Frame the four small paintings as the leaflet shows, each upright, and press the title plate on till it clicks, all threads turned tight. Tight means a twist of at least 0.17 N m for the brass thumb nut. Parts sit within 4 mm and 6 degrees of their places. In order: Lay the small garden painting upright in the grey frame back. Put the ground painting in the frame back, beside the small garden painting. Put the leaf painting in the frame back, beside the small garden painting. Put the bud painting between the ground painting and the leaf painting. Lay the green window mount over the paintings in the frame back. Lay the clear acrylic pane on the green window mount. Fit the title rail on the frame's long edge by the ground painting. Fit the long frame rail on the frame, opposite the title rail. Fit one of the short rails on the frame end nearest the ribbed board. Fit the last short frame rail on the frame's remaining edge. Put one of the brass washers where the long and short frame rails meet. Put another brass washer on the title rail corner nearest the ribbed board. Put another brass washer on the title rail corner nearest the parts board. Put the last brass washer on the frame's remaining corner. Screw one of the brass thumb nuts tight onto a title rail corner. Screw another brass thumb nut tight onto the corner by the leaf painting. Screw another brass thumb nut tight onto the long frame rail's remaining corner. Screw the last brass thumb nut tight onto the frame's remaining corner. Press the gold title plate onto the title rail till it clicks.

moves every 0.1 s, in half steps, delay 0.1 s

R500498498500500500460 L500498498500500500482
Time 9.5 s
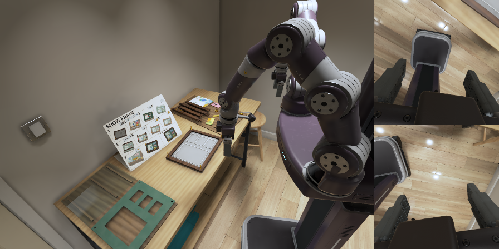C537 R623654520500600499518501598094e615540480 L528648402500600499518500598094e557535372

R489500492500500500460
R471504483500502500460
R449506472500502502471
R427510461501502504500
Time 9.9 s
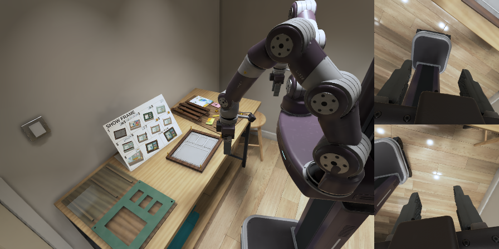C537 R619655518500600499519501598038e614540479 L528648402500600499518501598076e557535372

R414512455
R409514450500502502500
R406514449501504504500 L502500498
R407514451501504506500
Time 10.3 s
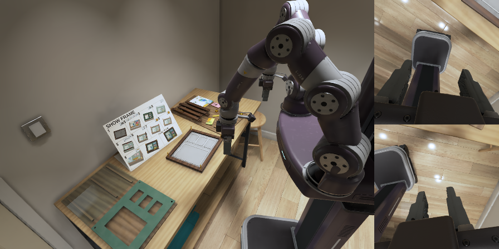C537 R599658508499600500521500598032e604539477 L528648402501600499518501598076e557535372

R407514451
R405514451499502504500
R404514449499504506500
R404514449501504506500
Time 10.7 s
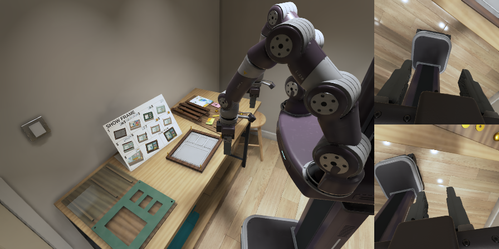C537 R578662498497600501523500597032e591539474 L528648402501600499518501598076e557535373

R404514449
R405512451499502506500
R405512451499504506500
R405512451
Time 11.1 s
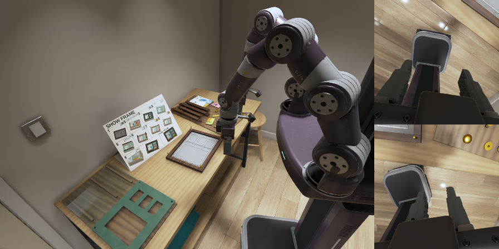C537 R560665489496600502525500597032e577542469 L528648402501600499518501598076e557535373

R403512451501502506500
R402512449501504506500
R404512449499504506500
R404512449
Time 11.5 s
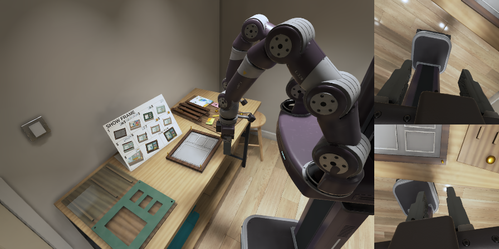C537 R536669478494600503529499596032e563546463 L528648402501600499518501598076e557535373

R404514449499502504500
R402512449501504506500
R407512451
R411512452499502504500
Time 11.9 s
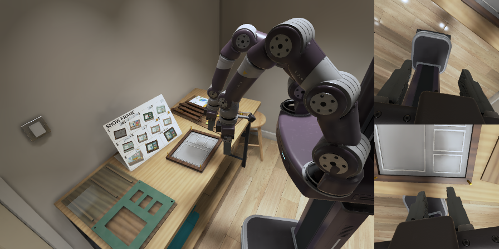C537 R515672468491600504531499595032e551552454 L528648402501600499518501598076e557535373

R420510456499502504500
R433508464501502504500
R449506474501502504500
R466504481
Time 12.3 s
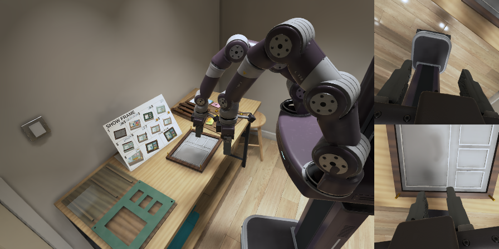C537 R498675460490599504532499595032e543559448 L527648402501600499518501598076e557535373

R480502489
R493500495
R500498498
hold
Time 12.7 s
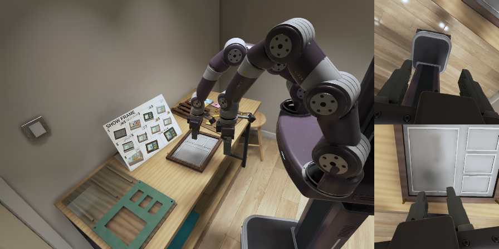C537 R495676458489599504533500595032e540562446 L528648402501600499518500598076e557535373

hold
hold
L502498498
R504496497
L504498497
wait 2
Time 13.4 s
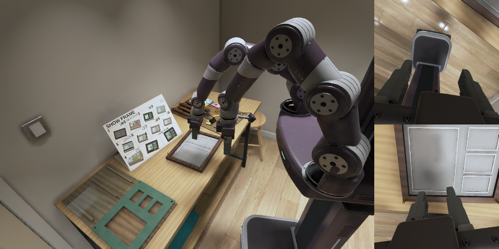C537 R495676458489599504533500595032e541562446 L528648402501600499518500598076e557535372

L502498498
B501497499
B503489495
B507479491
B510469486
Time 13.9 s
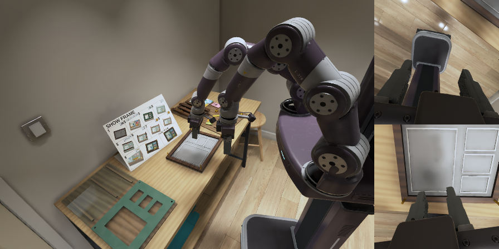C537 R495675460489599505533499594032e541562449 L528648403501600500519500598076e557534375

B512459482
B515451479
B517446476
B518441474
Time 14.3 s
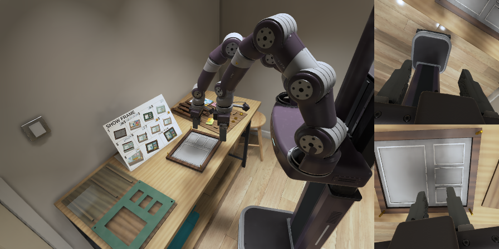C537 R497676484490599505538500592032e543562470 L527648427501600500524500597076e555535396

B518438473
B518438473
B518439473
B518442474
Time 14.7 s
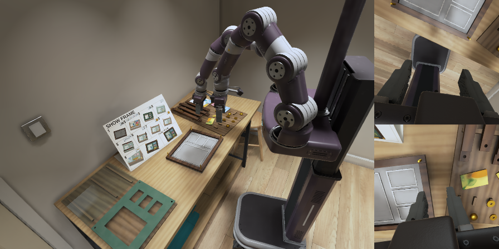C537 R504676522490599505546500589032e548562504 L529648462501600499532500595076e554534428

B516447476
B514453479
B512461483
B509471487
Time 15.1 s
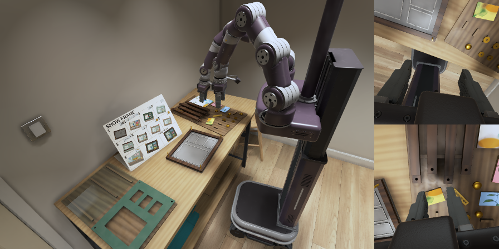C537 R512676555490599506552500585032e555562533 L532648493500600499539501592076e555534457

B506481492
B503491496
B503492494
B508481485
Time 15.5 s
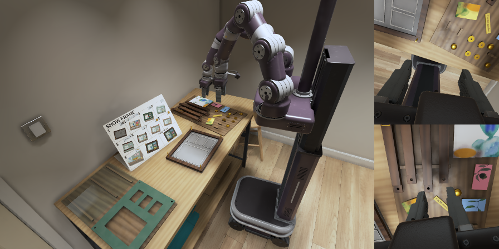C537 R516676567490599506554500584032e558562544 L535648505500600499541501591076e556534468

B514467473
B518457465
B519453462
B518455464
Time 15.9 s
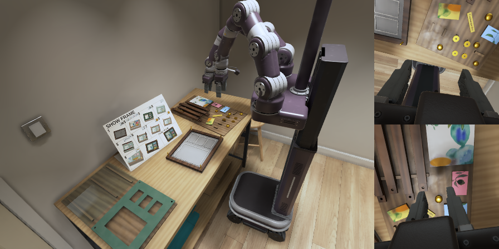C537 R524675587491599508561499580032e565562562 L538648523501600500548500588076e557535487

B515464470
R501490484502500502500 B510478481
B504492493
hold
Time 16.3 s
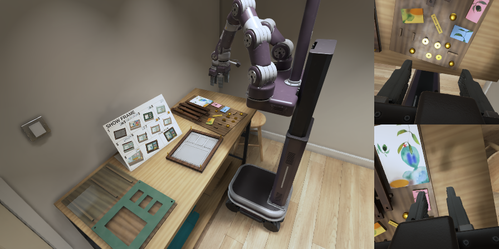C537 R537676613491599507567501574032e574561583 L545648549500600498556501583076e560534508

hold
hold
hold
hold
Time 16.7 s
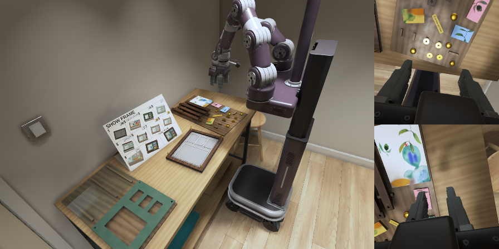C537 R537675611491599508568500574032e574562583 L545648547500600500556500583076e560534509

R502498500
hold
hold
hold
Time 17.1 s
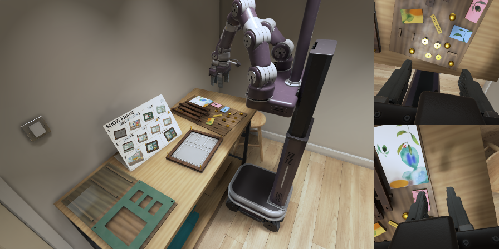C537 R537676613491599508568500574032e575562583 L545648548500600499556501583076e560534509

R502516500 L489512508
R502536500 L474528516502502502500
R502556502 L460546527503506504500
R502566502 L451558534503506506500
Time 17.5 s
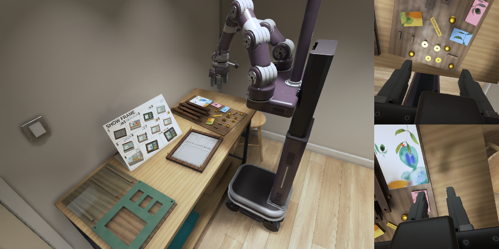C537 R537678612491599508568500574032e573565584 L543650549500600499556500583076e558537512

R504562499 L443564538503506506500
R504552499 L440566540505506505500
R504538499 L438568541505508505500
R504524497502502500500 L438570541505508505500
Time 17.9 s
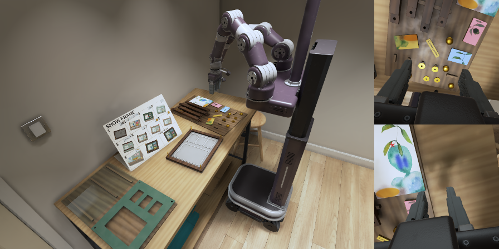C537 R537693613491599508568500574032e570576587 L530666558497600501560501580076e550550522

R502510498 L438570541507506507500
L440568540507506507500
L442564540507506505500
L443562538505506505500
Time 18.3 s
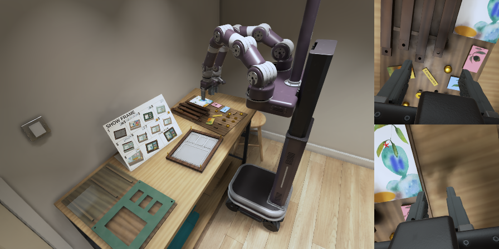C537 R538697613492599509568499573032e570579587 L516681567494600504564500577076e541567529

L453552532505506505500
L463542524505504505500
L474532516505502503500
L487522508
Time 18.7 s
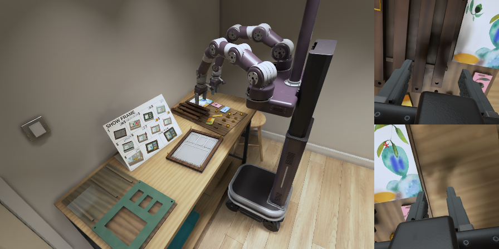C537 R538697613491599509568499573032e570579587 L507693574493600506567500574076e536583532

L494510503502502502500
hold
hold
hold
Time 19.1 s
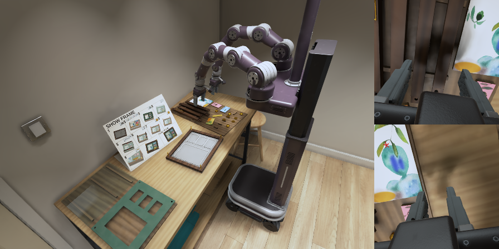C537 R538697613491599509568499573032e570579587 L504697576492599508568500573076e535588532

hold
R487508508 L485508507500498502500
R473518519498498500500 L468520515
R469526523 L464530518
R471528521500498502500 L466532518502498500500
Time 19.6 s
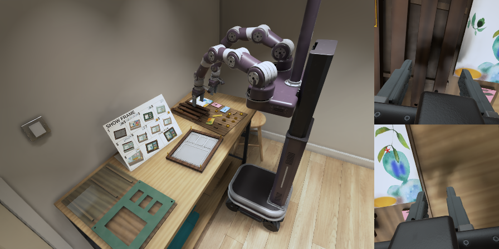C537 R536698614492599508568500573032e569583588 L501699577491599508568500574076e533593532

R482526511 L479526509
R494520503 L494520501
R502516498 L502518498
R502516498 L501518496500500502500
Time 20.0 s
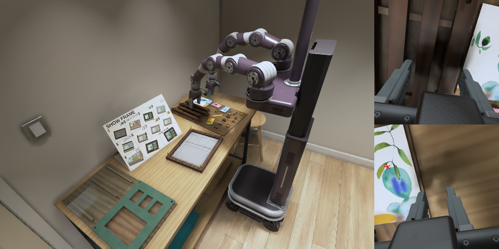C537 R530705619491599507567500574032e567591590 L495705581492599508567500574076e532604532

R500514498 L499514496
R500512498 L499514496
R502514498 L500514498
R502512498 L501514496
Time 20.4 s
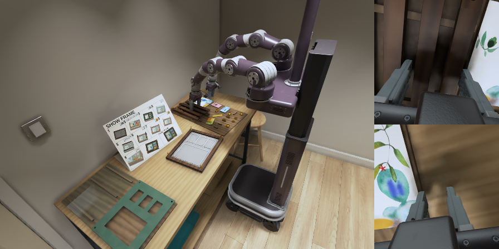C537 R530709619491599508567500574032e567594590 L495710581491599508567500574076e532608531

R502506498 L502506498
hold
hold
hold
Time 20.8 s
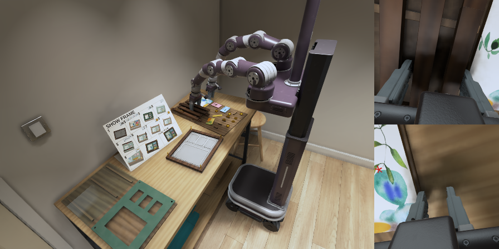C537 R531711619491599508567500574032e567596590 L495712580491599508567500574076e532611531

R497498494 L504498499
R494498491 L507498503
R494498491 L507498503
R494498489 L507498505502500500503
R494498489 L507498505
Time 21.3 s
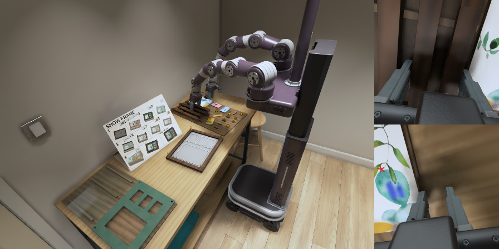C537 R530711618491599508567500574030e567596589 L496712581491599508567500574075e533611531

R494498491
hold
hold
hold
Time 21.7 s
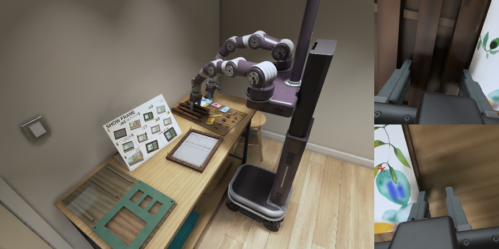C537 R530711618492599509567499574029e566596589 L496712581490599508567501575075e533611531

hold
R494496491 L507494505
R494480491 L507480505
R494460491 L507460505
R496438488 L508436501
R499426480 L511424492
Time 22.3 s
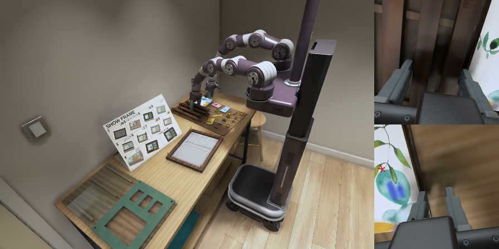C537 R530709618492599509567499574029e567592589 L496710581490599507567501575075e533606532

R506438452 L517436467502502498500
R514460425498502500500 L524458439
R518480412 L528478426502502498500
R518492410498502502500 L528490426502504498500
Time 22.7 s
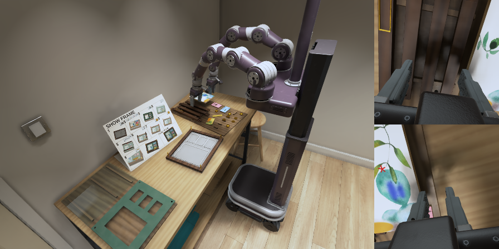C537 R532695609492599509568499573029e567578584 L498696573490599508567501574075e532587530

R513496421 L524496437
R510496436 L520498450
R506498452497500505500 L517498465
R502498465 L515498477
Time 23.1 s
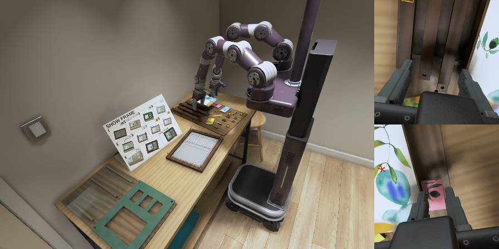C537 R536694594493599509569498573029e566574575 L502695558489599509568501573075e531577525

R498498478
L508498501
hold
R495496493 L507496505502502498500
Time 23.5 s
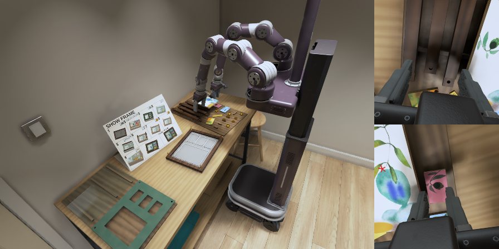C537 R537695590493599508569499572029e566573573 L503695554490599508568501573075e530576524

hold
hold
hold
B497506505
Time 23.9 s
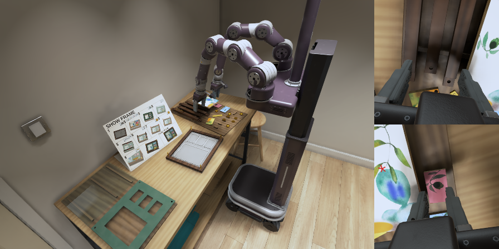C537 R538694590493599508569499572029e566573573 L503695554490599508569501573075e530576524

B492517513
B487528521
B482538529
B477546535
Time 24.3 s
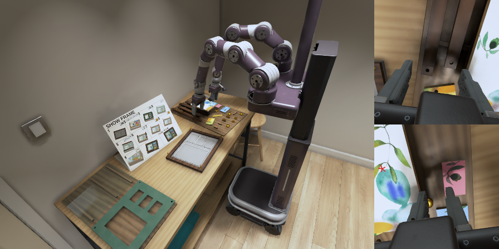C537 R532695577492599507565500576029e562572564 L499695540489599507565502576075e528576513

B474552540
B473555542
B473555543
B474553541
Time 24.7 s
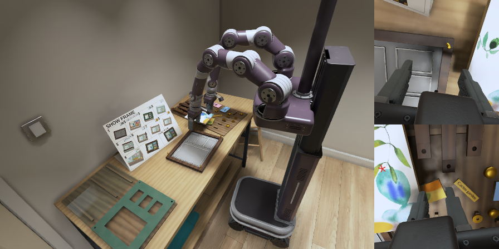C537 R520694539491599507556499583029e552572532 L491695498489599506555501583075e524576478

B476548537
B479541532
B484532525
B490522517
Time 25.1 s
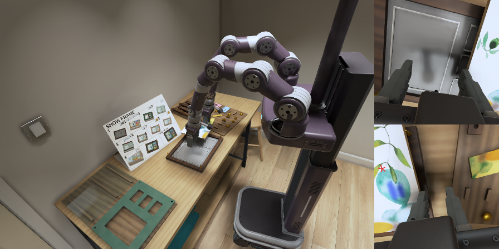C537 R513694506491599506546499589029e545573501 L489695462488599505546501589075e524576444

B496510508
hold
hold
hold
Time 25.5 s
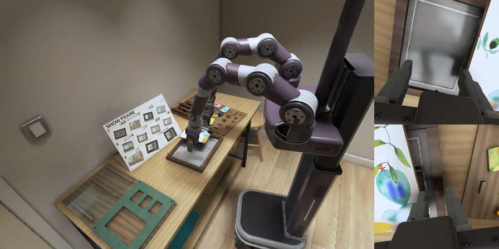C537 R512695500491599506544499590029e544573493 L489695456488599504544501590075e525576435

hold
hold
hold
hold
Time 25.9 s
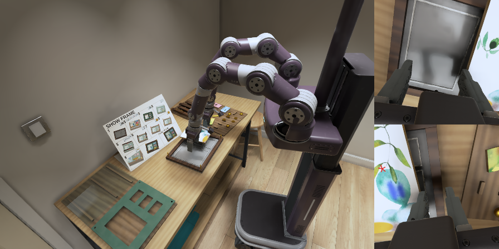C537 R512694500490599506544499590029e544573493 L489695456488599505544501590075e525576435

hold
R490498473498502502500 L498498490
R484498450 L489498467502504500500
R477496425499504504500 L478498443
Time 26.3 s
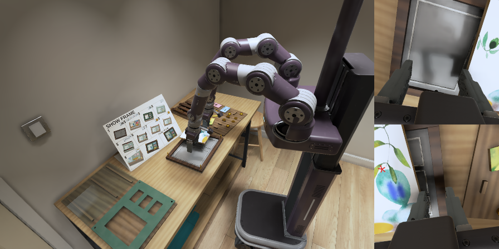C537 R511695498491599506545499589029e544573491 L488695453488599504544502590075e524576434

R473496407497506505500 L472498428504506497500
R469498400497504505500 L471498420502508498500
R470502404497504505500 L471504424502506500500
R477518425497504505500 L478520443502504498500
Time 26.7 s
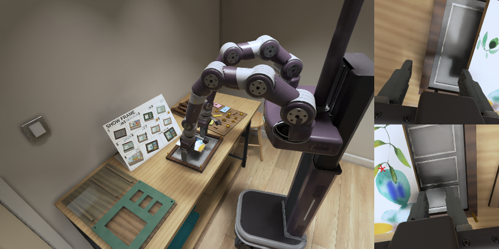C537 R506695480491599507549498587029e543575479 L481695437488599506549501587075e518575424

R483532448 L488534465
R489530471 L498534486
R491522485 L504524499
R494510491 L507512505
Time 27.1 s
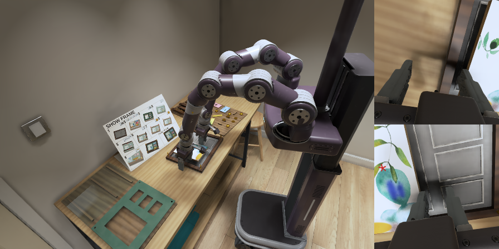C537 R503702472491599507551498586030e541582472 L478702429489599506550500586076e514581417

hold
L507500505502500500500
R493496493496500503500
hold
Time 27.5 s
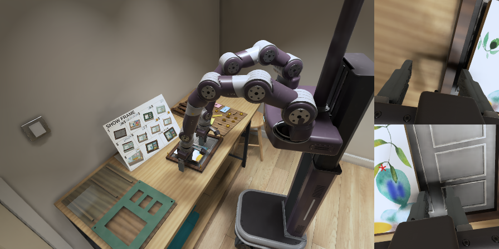C537 R503703471491599507551499586030e541584472 L478703429489599506550501586076e514583417

L505498507
R495494493
hold
R495496495 L507500507
R494508501 L506510513
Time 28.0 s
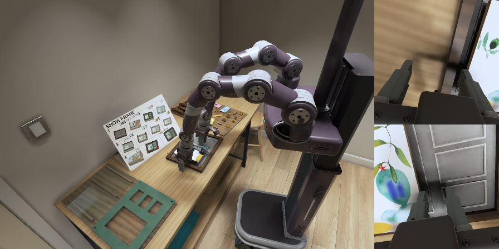C537 R503703472491599507551499586030e541584472 L478703429489599506550501586076e514583417

R493520507 L507522519
R493522505 L507524517
R494516501 L506522513
R495512495 L506518509
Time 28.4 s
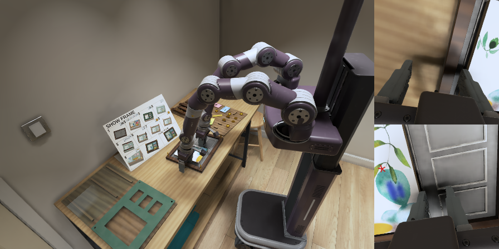C537 R503708474491599507551499586030e540588473 L478708431489599505550501587076e514587418

R497510492 L507512507
R497506492 L507508505
hold
hold
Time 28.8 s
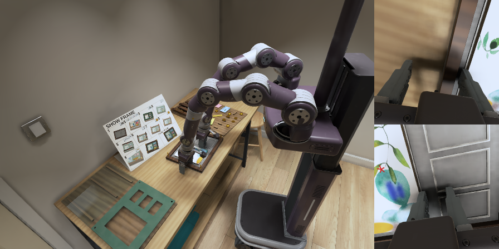C537 R503710474491599507551499586030e540590473 L478710431488599506550501586076e513590419

R496498499 L503500504
R498498502 L500500500
R501498504 L500498498
R501496506 L499496496
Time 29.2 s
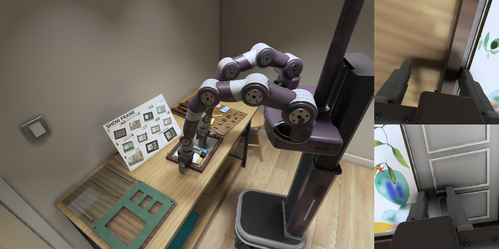C537 R503710474490599506551500586032e540590474 L478711430489599506550500586078e513590418

R503482506 L499482496
R507464503 L502466498
R510450496498500498500 L509450494498500498500
R517444493497500494500 L517440491495500493500
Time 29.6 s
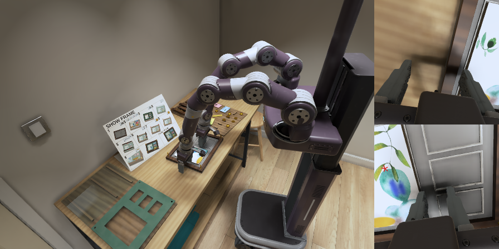C537 R503705475490599505551501586032e540586475 L478706430489599506550500586078e513586417

R522450488494500489500 L522446488494500489500
R526464486492500487500 L524460486492500489500
R522476488494500489500 L520474489492500489500
R517486495496500490500 L517482491494500491500
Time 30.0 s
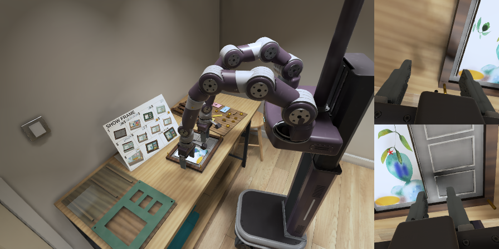C537 R507696472496600501551501586032e542576475 L482696427495600502550500586078e515576417

R510492514 L518478489497498496500
R510498537498498498500 L523468482500496498500
R512500561500496500500 L532452474500492500500
R513500581500494500500 L539440467500488500500
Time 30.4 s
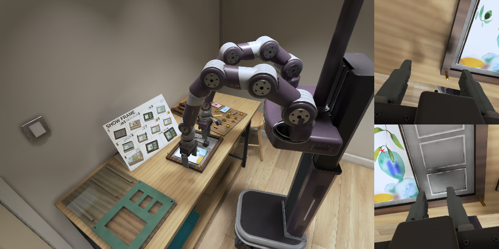C537 R510694477500600499550501587032e542575478 L486690423499600500548500588078e517571415

R515500593500494500500 L544432460500488500500
R516502599502494500500 L548428458500488498500
R517502601502494500500 L550428457500486498500
R516502599502494502500 L550428457500486498500
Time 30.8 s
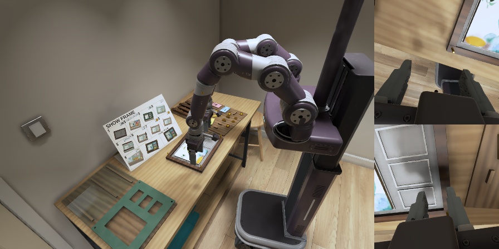C537 R513695498500600499546501589032e543574491 L496674415498600501540500592078e524555409

R516500599502494502500 L549426455498486498500
R516500599502492500500 L549426455498488498500
R514500597502492500500 L550426457500488498500
R513502589502494500500 L548428458500486498500
